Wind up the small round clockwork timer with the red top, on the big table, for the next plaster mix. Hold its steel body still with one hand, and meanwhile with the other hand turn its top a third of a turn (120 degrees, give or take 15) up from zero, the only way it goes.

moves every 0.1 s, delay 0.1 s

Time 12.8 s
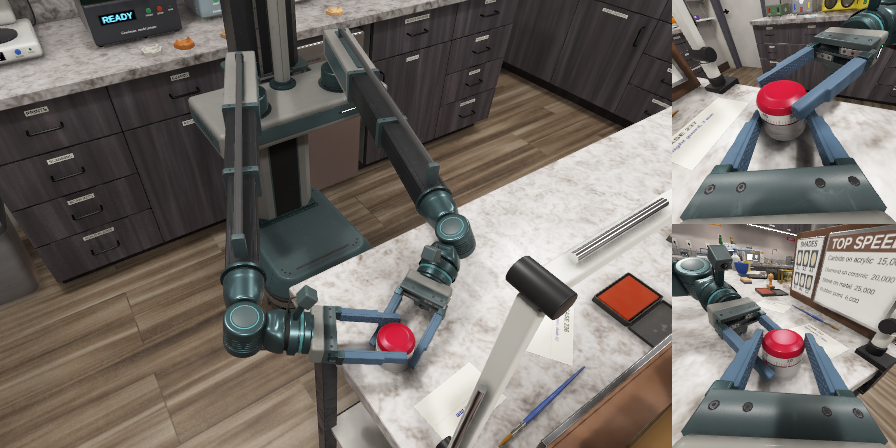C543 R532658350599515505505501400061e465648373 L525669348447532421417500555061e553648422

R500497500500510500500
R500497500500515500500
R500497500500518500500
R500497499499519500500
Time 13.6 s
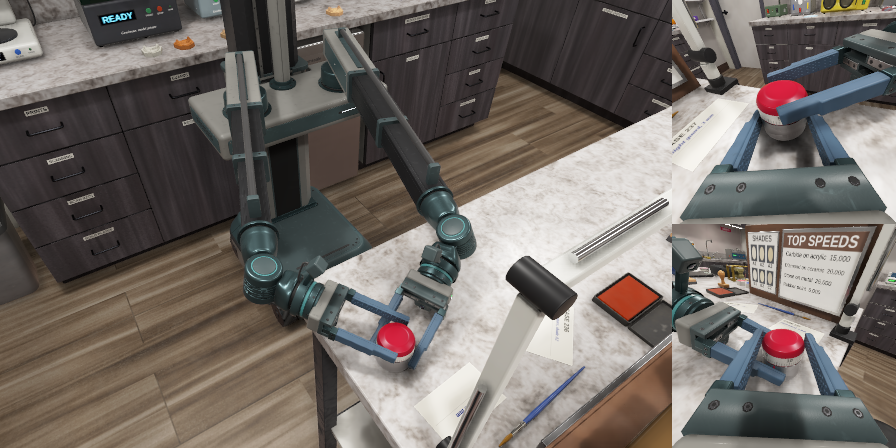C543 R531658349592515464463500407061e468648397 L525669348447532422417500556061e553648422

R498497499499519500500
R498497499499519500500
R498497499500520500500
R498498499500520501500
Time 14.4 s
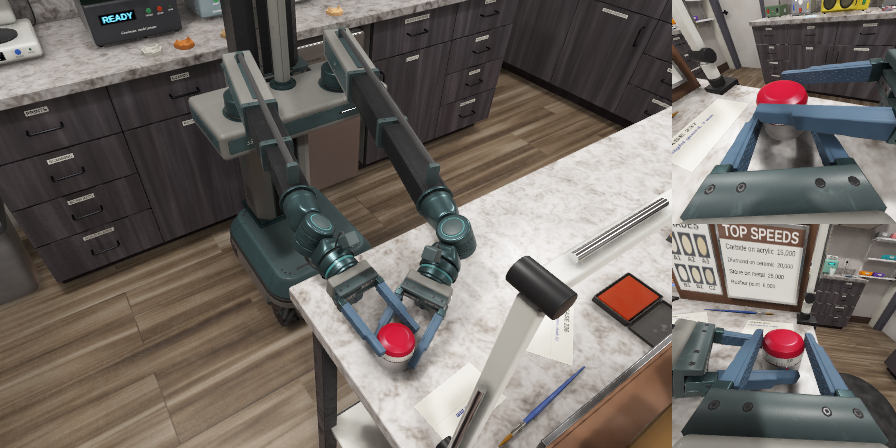C543 R531658348556516419418501443061e485648422 L525669348447532422417500556061e553648422

hold
R499498500500501501500
hold
hold
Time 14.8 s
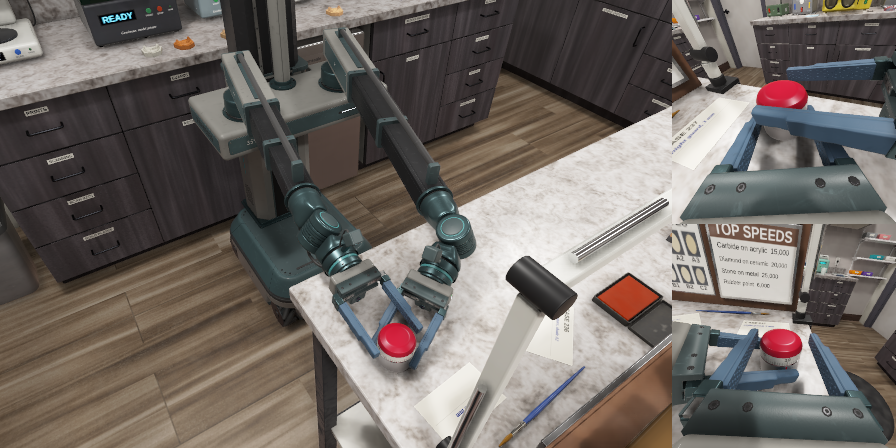C543 R530658348553516416415500447075e487648424 L526669348448532421417500555061e553648422

R500497501500499500500
R501498501500495500500
R501498502500490500500
R501498502500485500500
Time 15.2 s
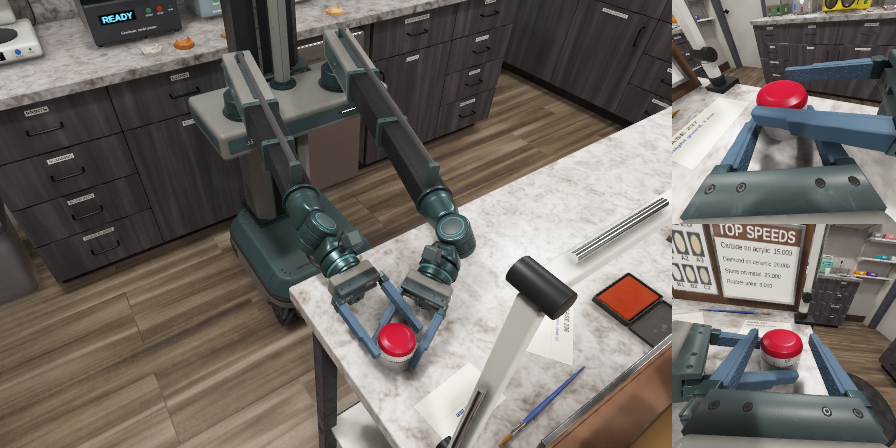C543 R530658348555516418417500444075e486648423 L526669348448532421417500555061e553648422

R502498502500482500500
R502497502500481500500
R502497503500481500500
R502497503500481500500
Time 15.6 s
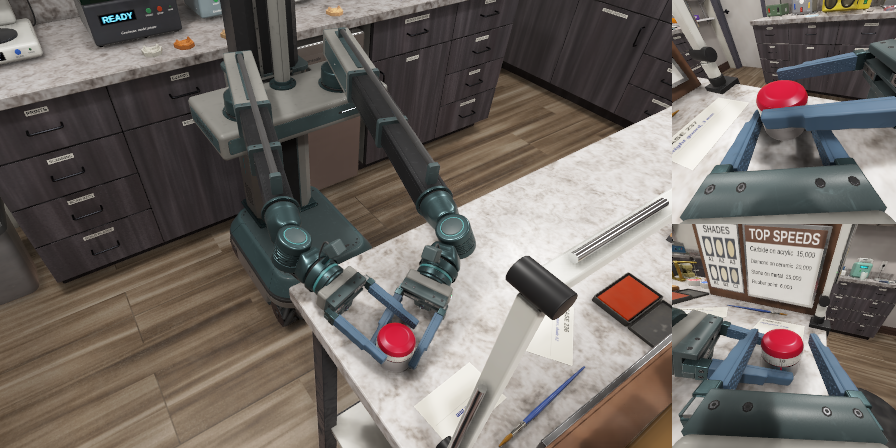C543 R531658348574516434433500425075e477648414 L525669348448532421417500555061e553648422

R501497503500480500500
R501498503500480500500
R501498503500481501500
R501498503500481500500
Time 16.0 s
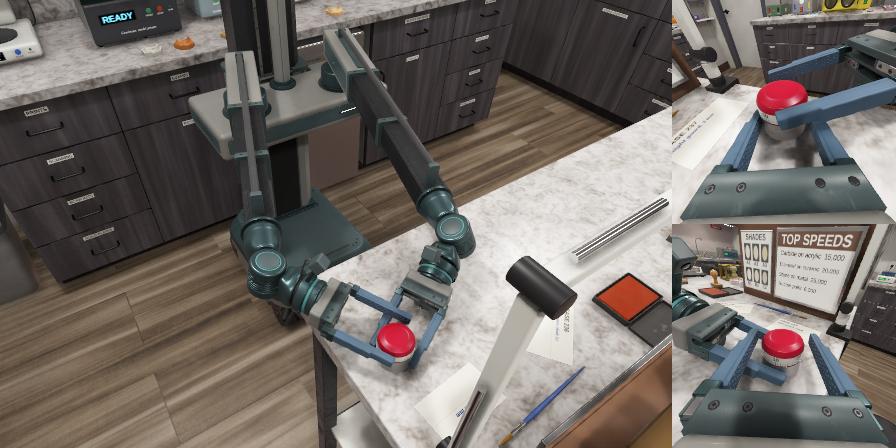C543 R531658349590516459458500409075e469648400 L525669348448532421417500555061e553648422

R501497503500480500500
R501498503500480500500
R501498503500481500500
R501497503500484500500
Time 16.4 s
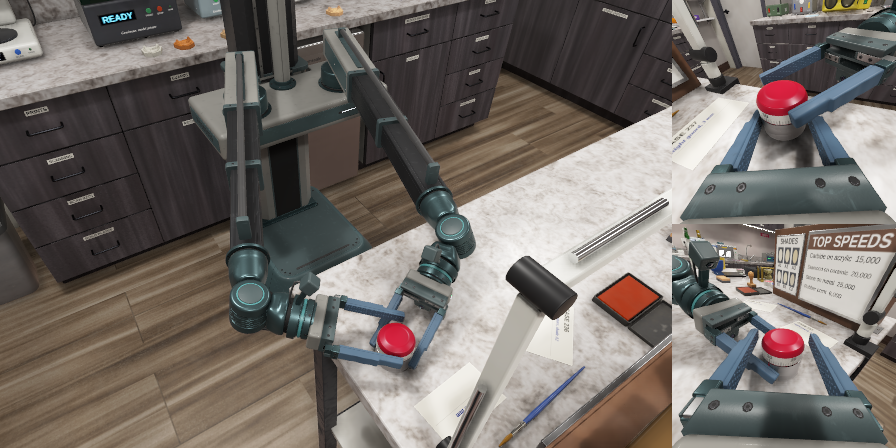C543 R532658350598516487487500401075e465648383 L525669348448532421417500555061e553648422

R501497503500488500500
R500497502500493500500
R500497502
hold
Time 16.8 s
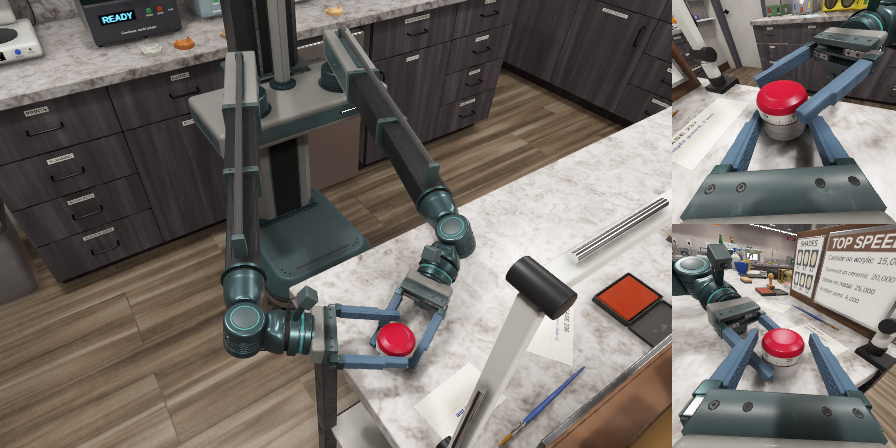C543 R532658350599516505505500400075e465648373 L525669348448532421417500555061e553648422

R501497502500500500476
hold
hold
hold
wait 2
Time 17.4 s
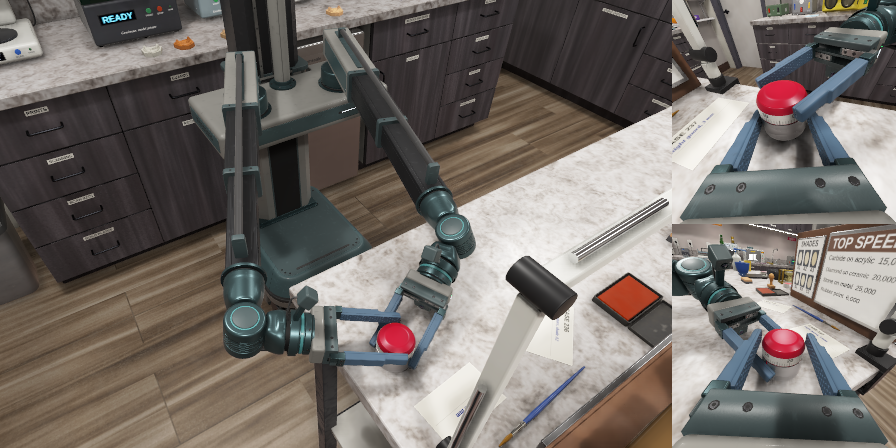C543 R532658350599516505505500400061e465648373 L525669348448532421417500555061e553648422

R500498501500501500500
R500498501500505500500
R500498500499510500500
R501498500500516500500
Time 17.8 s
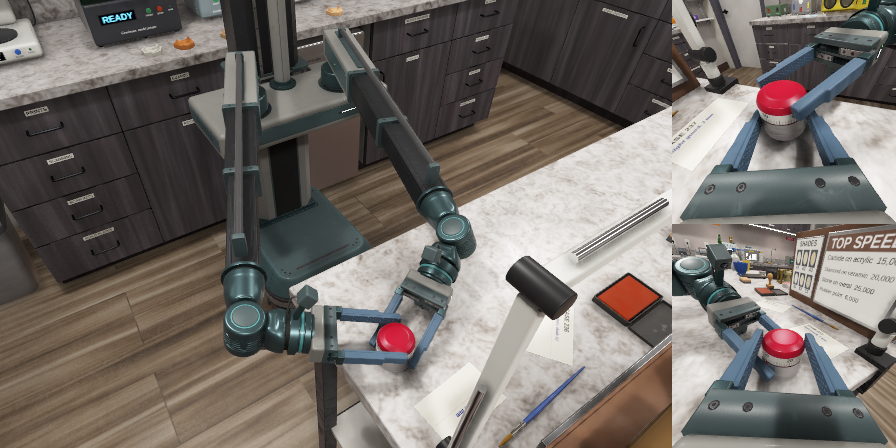C543 R532658350599516503503500400061e465648374 L525669348447532422417500556061e553648422

R500498499500519500500
R500497499500520500500
R500498499499520500500
R499497499499520500500
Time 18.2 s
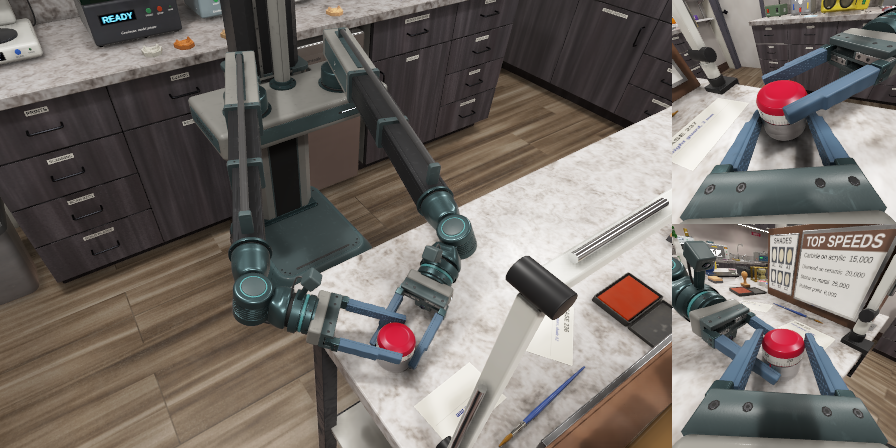C543 R532658350596516478477501403061e466648389 L525669348447532422417500556061e553648422

R499498499500519501500
R499498499500519501500
R499498499500520501500
R499497499499520501500
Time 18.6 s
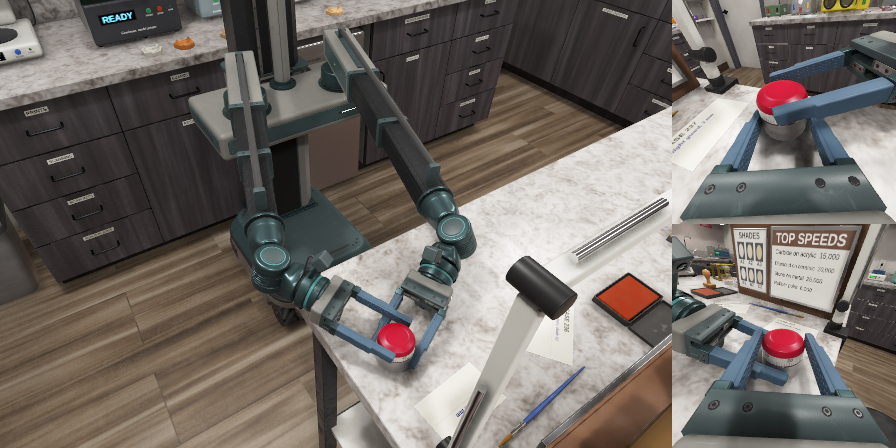C543 R531658349586516451450501413061e471648405 L525669348447532422417500556061e553648422

R499497499499520501500
R499498499500519501500
R498498499500519501500
R498498499500516501500
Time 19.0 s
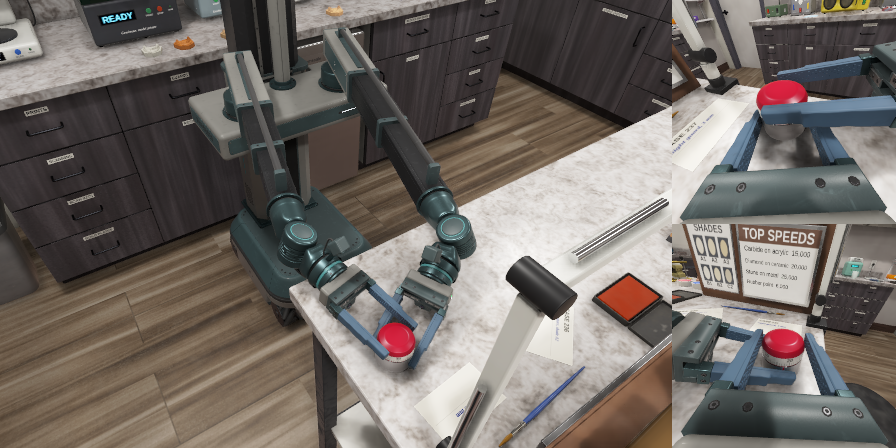C543 R531658348567516428427501432061e480648418 L525669348447532422417500556061e553648422

R499497500500512501513 L501497502
R500497500500507501500
hold
R499498500500501501500
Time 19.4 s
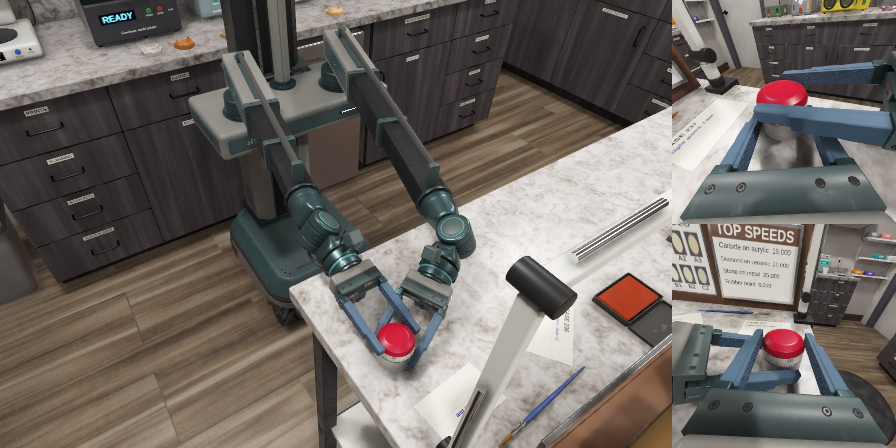C543 R531658348553516417416501446061e487648424 L525669348447532421417500556061e553648422

hold
hold
R501497501
hold
hold
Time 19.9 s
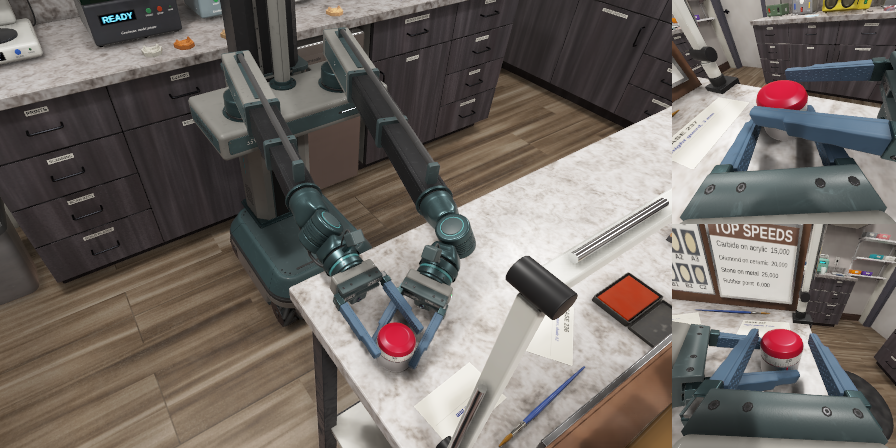C543 R531658348552516416415500447074e488648424 L526669348448532421417500555061e553648422

hold
hold
L500497501500500500513
hold
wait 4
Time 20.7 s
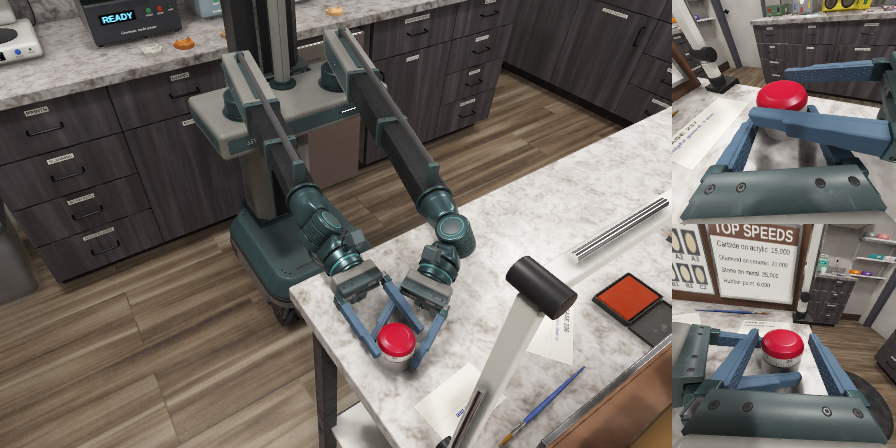C543 R531658348552516416415500447074e488648424 L525669348448532421417500555074e553648422

R499497502 L501497502
R497497505 L503497505
R495497509 L505497509
R492497515 L509497514
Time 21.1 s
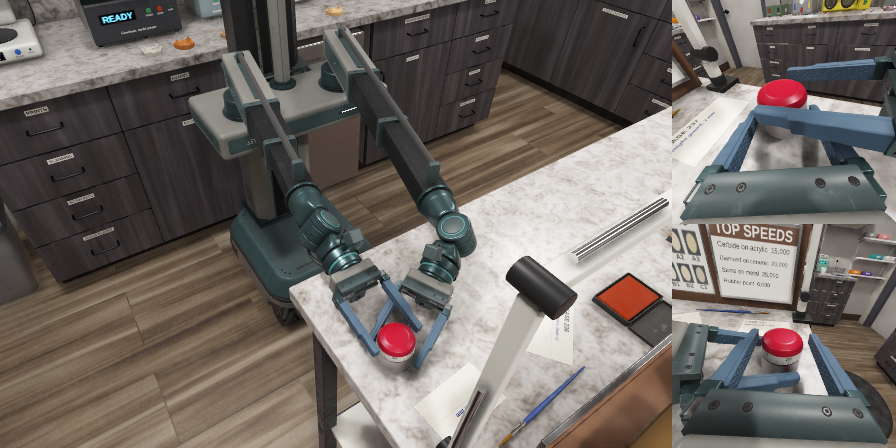C543 R530658349552516416415500447074e487648425 L526669349448532421417500555074e553648423

R489497519500500500506 L512496518500500500506
R488497521 L512492520498500501500
R488498521 L512488520496500502500
R488498521 L513483520494500504500
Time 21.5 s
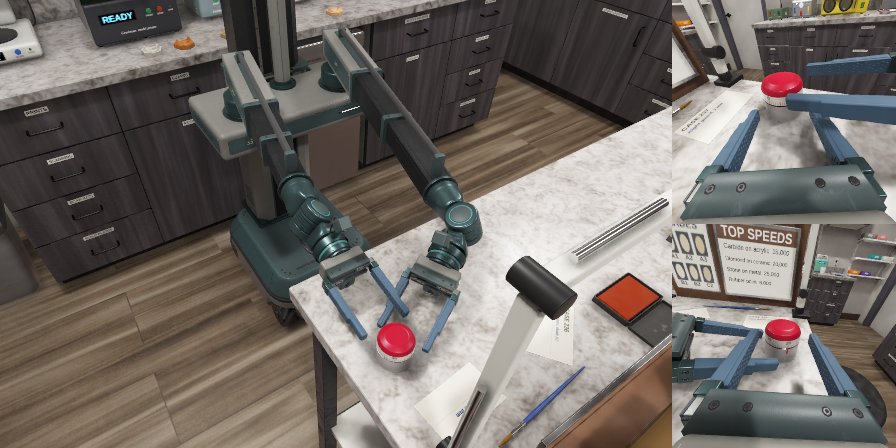C543 R525658357552516416415500447074e483648432 L531667357447530420417500555079e557648430

R488498520 L513480520493500505500
R491498516 L510482516494500504500
R493498511 L509484511495500504500
R493500506 L511487507
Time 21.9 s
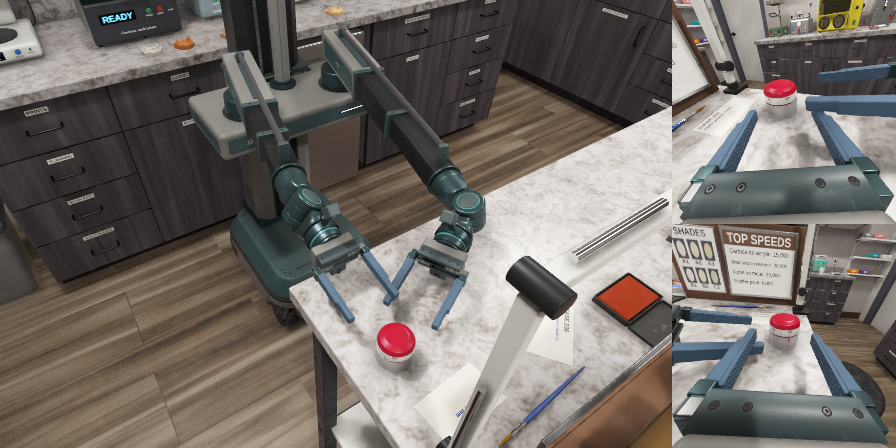C543 R521657364553515416415504447080e479648440 L534662364446521419417503556080e561648438

hold
hold
hold
R493503500497499509500 L510497501504498507500
R492503502496499511500 L510502501507498507500
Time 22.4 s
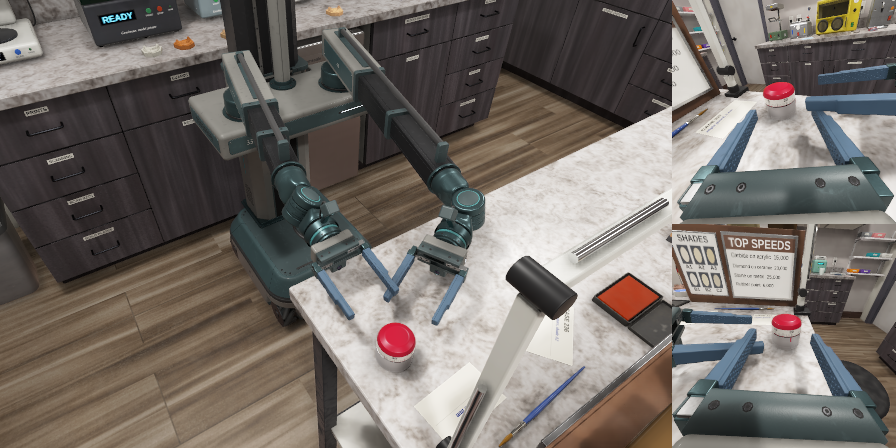C543 R522657365553514416415506447080e479648442 L534661365446520418417504556080e561648440

R489503507496499510500 L510503500506498505500
R486502514 L510502500505499503500
R485501521 L506500499
R485500524
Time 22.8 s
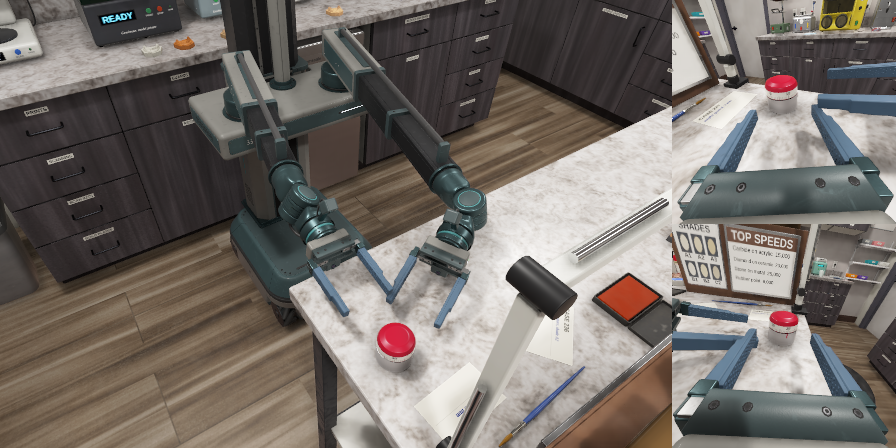C543 R518658368552515416415497447080e476648444 L536663365447524419416497554080e563648440

R488500520
R492499514500500501500
R496499507
hold
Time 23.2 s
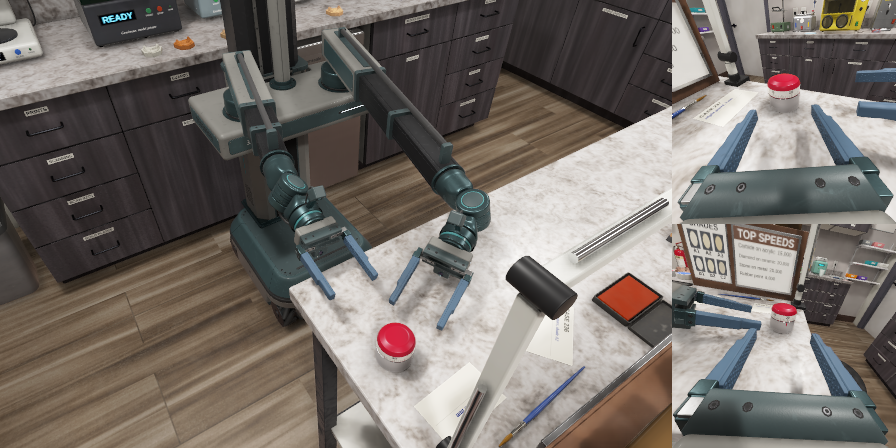C543 R513658376552516416416495446080e471648453 L537663365446524419416495555080e563648439

R500498501
hold
hold
hold
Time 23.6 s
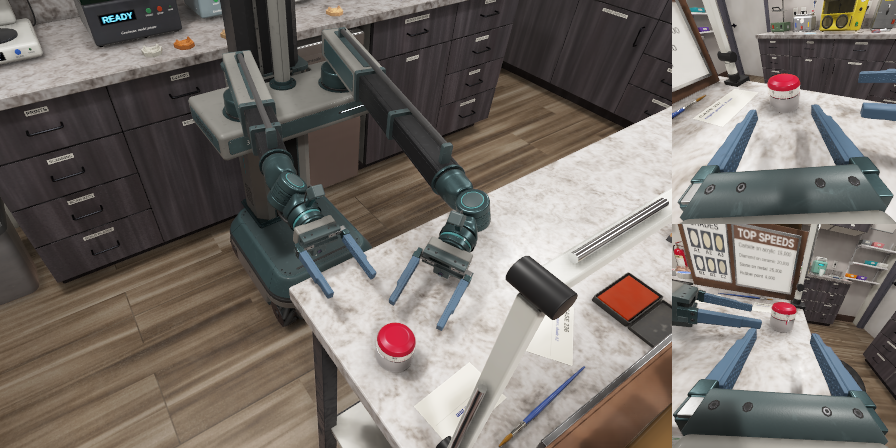C543 R513658376552516416416494446080e471648453 L537663365446524419416495555080e563648439

hold
hold
hold
hold
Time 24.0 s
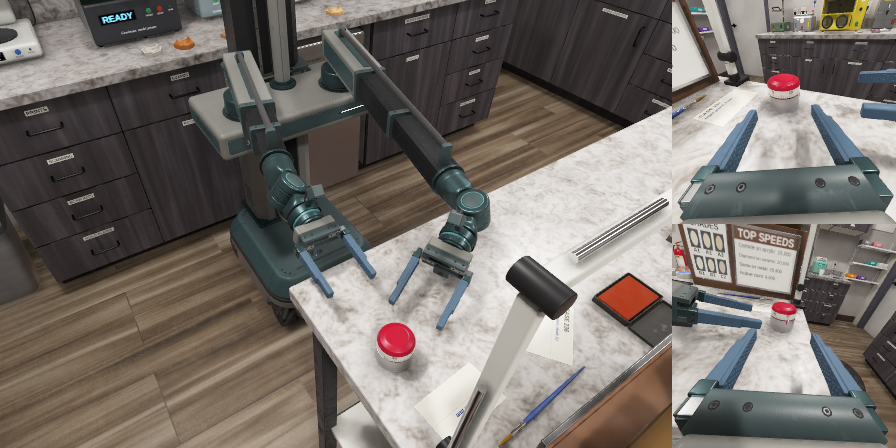C543 R513658376552516416416494446080e471648453 L537663365446524419416495555080e563648439

hold
hold
hold
hold
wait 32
done
